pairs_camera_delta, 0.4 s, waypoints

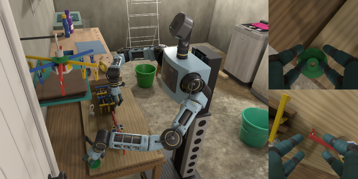R -130 89 1325, -4 86 51, 72 38 -58, 35, tips 19 -25 131, 19 26 131, -19 25 131, -19 -25 131. L -220 362 1075, -35 63 69, 57 -44 70, 33, tips 19 25 131, 19 -24 131, -19 -20 133, -19 18 133. Base. Camera 1750, 1 -84 -54

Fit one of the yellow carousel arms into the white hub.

R: position x=-22 y=-25 z=+100 rotation rx=+1.2 ry=+25.1 rz=+14.1 grip=+1 thumb thumb_x=+0 thumb_y=-1 thumb_z=+0 index index_x=+0 index_y=+1 index_z=+0 middle middle_x=+0 middle_y=+0 middle_z=+0 ring ring_x=+0 ring_y=+0 ring_z=+0 | L: position x=+0 y=+0 z=+0 rotation rx=-0.1 ry=+0.0 rz=+0.0 thumb thumb_x=+0 thumb_y=+0 thumb_z=+0 index index_x=+0 index_y=+0 index_z=+0 middle middle_x=+0 middle_y=+8 middle_z=-2 ring ring_x=+0 ring_y=-8 ring_z=-3 | base forward=+0 left=+0 turn_left=+0.0
